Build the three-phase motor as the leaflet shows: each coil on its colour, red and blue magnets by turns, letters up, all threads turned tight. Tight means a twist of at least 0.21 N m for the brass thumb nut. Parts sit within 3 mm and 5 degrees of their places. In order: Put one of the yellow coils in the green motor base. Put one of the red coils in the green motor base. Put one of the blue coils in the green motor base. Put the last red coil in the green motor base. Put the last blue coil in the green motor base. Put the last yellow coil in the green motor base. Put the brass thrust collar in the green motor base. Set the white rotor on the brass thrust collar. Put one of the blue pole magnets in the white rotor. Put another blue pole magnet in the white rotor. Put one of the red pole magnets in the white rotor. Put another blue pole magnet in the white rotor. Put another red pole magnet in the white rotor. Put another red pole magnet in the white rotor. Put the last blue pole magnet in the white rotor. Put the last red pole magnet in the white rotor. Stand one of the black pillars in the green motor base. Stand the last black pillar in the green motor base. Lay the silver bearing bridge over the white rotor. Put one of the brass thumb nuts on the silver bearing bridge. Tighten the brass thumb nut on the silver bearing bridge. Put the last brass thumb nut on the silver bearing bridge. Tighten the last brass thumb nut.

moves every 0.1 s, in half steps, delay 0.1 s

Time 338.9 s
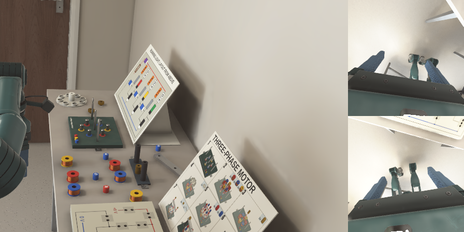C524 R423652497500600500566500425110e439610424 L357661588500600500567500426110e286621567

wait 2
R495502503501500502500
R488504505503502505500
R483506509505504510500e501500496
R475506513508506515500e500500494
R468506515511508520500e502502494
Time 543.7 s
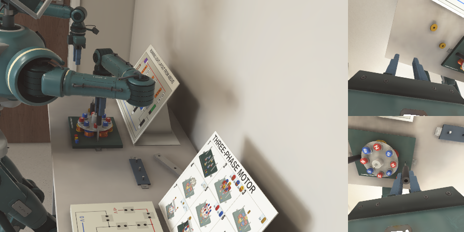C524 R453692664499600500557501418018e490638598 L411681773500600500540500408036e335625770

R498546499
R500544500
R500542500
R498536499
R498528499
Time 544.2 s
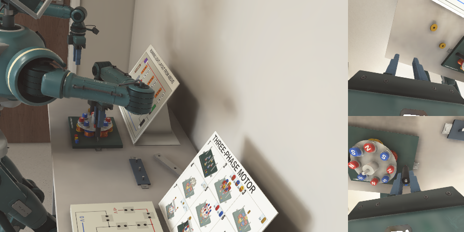C524 R453704664499600501558501418018e490645598 L411681773500600500540500408036e335625770

R498520499
R498512499
R498506499
hold
hold
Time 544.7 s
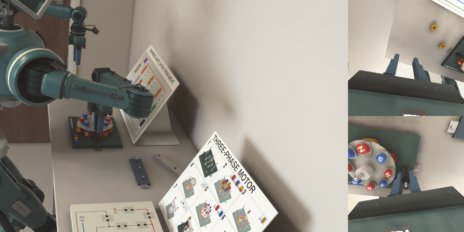C524 R453708664499600501558501418018e490646598 L411681773500600500540500408036e335625770

R498500499500500500510
hold
hold
hold
R502498501
R502486501e502484501
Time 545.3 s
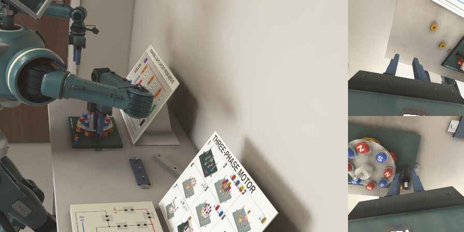C524 R453708664499600501558501418028e490646598 L411681773500600500540500408036e335625770

R500472500
R500452500500492500500
R502438501500484500500
R504430499500474500500
R509432497498468499500
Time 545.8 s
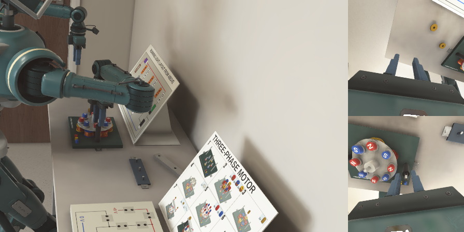C524 R453696664499600502564502423028e490639597 L411681773500600500540500408036e335625770

R524450489498468499500
R543474482500470500500
R558498474499468502500
R565514472499466502500
R568522470500464500500
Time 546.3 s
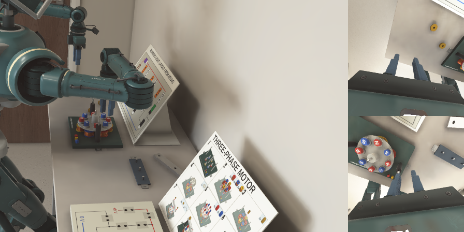C524 R463688660499600501584501446028e489637587 L411681773500600500540500408036e335625770

R569522471501462498500
R569522471500462500500
R569522471500464500500
R568522470500464500500
R568522470500464500518e490500472
